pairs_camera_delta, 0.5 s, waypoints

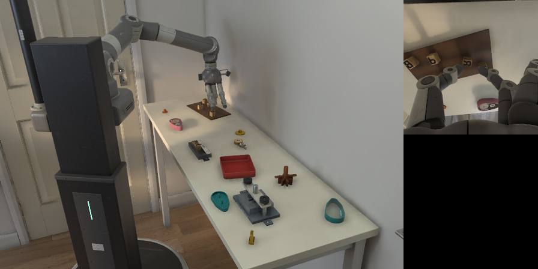R 54 -167 1923, 5 93 37, 24 35 -91, 34, tips 0 -30 176, 30 123 158, 0 28 178, -30 122 159. Base. Camera 749, -5 -90 -43

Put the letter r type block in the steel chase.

position x=+4 y=+1 z=+10 rotation rx=+1.0 ry=+2.3 rz=+0.8 grip=+1 thumb thumb_x=+0 thumb_y=+0 thumb_z=+0 index index_x=+0 index_y=+1 index_z=-2 middle middle_x=+0 middle_y=+0 middle_z=+0 ring ring_x=+0 ring_y=+3 ring_z=-3 | base forward=+0 left=+0 turn_left=+0.0
